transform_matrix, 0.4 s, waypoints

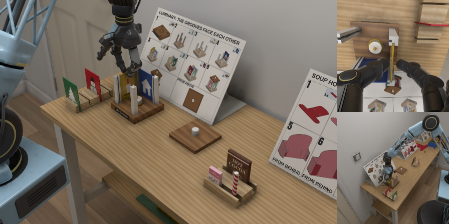R 693 130 143, 2 4 -100, 23 97 4, 12, tips 0 -19 176, 30 119 162, 0 17 178, -30 119 162. Camera -317 -746 875, 68 47 -57, 57 -82 -1
matrix: -0.972 0.234 0.017 0.693 0.235 0.971 0.041 0.130 -0.007 0.043 -0.999 0.143; gripper: 0.012; thumb: 0.000 -0.019 0.176; index: 0.030 0.119 0.162; middle: 0.000 0.017 0.178; ring: -0.030 0.119 0.162

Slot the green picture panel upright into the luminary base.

matrix: -0.988 -0.005 0.158 0.672 0.005 0.998 0.063 0.150 -0.158 0.063 -0.986 0.187; gripper: 0.013; index: 0.030 0.124 0.157; ring: -0.030 0.125 0.157
